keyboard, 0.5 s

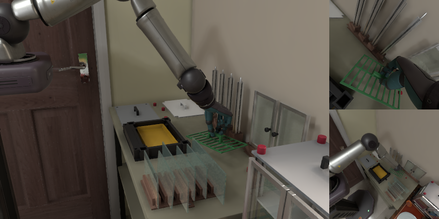R 175 426 900, 0 100 -1, 86 0 51, 7, tips 14 37 125, 21 59 127, 4 59 125, -10 40 66, -22 39 59. Base. Camera 506, 0 35 94, 100 1 0

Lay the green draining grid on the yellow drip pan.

> a95 r11 w64 e6 x7
